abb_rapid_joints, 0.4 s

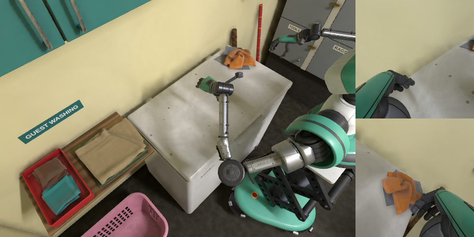R joints 83 90 -77 120 74 -47 33, 492 -322 999, 11 15 -98, 99 10 13, 50, tips 15 14 125, 21 79 125, 4 79 125, -13 80 122, -28 82 109. L joints 58 63 -40 118 62 -68 43, 530 198 1040, 10 -24 -97, -98 12 -13, 96, tips 15 12 123, 21 -104 125, 4 -106 125, -13 -106 122, -29 -105 102. Torso joints 259. Base. Camera 54 793 1906, 44 -35 -83, -66 -75 -4
T_ROB_R: MoveAbsJ [83.1,90.2,-77.5,120.4,74.3,-46.6,33.0], vmax, fine, tool0;
T_ROB_R: g_MoveTo 50.1;
T_ROB_R: Set_thumb [15.3,14.0,124.6];
T_ROB_R: Set_index [21.3,79.1,125.3];
T_ROB_R: Set_middle [3.9,79.3,125.3];
T_ROB_R: Set_ring [-12.7,79.6,121.5];
T_ROB_R: Set_little [-27.7,81.6,109.4];
T_ROB_L: MoveAbsJ [57.6,62.9,-40.0,117.5,62.5,-67.9,42.9], vmax, fine, tool0;
T_ROB_L: g_MoveTo 96.0;
T_ROB_L: Set_thumb [15.0,12.2,122.8];
T_ROB_L: Set_index [20.8,-103.9,124.8];
T_ROB_L: Set_middle [3.9,-106.5,125.4];
T_ROB_L: Set_ring [-12.5,-106.5,121.7];
T_ROB_L: Set_little [-28.6,-104.6,102.1];
Set_torso [259.4];
Set_base [0.0,0.0,0.0];

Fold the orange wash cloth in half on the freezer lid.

T_ROB_R: MoveAbsJ [83.2,90.1,-77.5,120.5,74.1,-46.7,33.2], vmax, fine, tool0;
T_ROB_R: g_MoveTo 50.0;
T_ROB_R: Set_thumb [15.4,13.8,124.5];
T_ROB_R: Set_index [21.2,79.3,125.3];
T_ROB_R: Set_middle [4.0,79.3,125.3];
T_ROB_R: Set_ring [-12.7,79.8,121.6];
T_ROB_R: Set_little [-27.6,80.9,109.4];
T_ROB_L: MoveAbsJ [57.4,63.1,-39.9,117.5,62.6,-67.7,42.7], vmax, fine, tool0;
T_ROB_L: Set_thumb [15.3,11.7,123.1];
T_ROB_L: Set_index [20.9,-105.9,124.6];
T_ROB_L: Set_middle [4.0,-106.4,125.5];
T_ROB_L: Set_ring [-12.0,-107.2,121.4];
T_ROB_L: Set_little [-28.5,-104.9,102.3];
Set_base [4.3,-59.9,1.2];
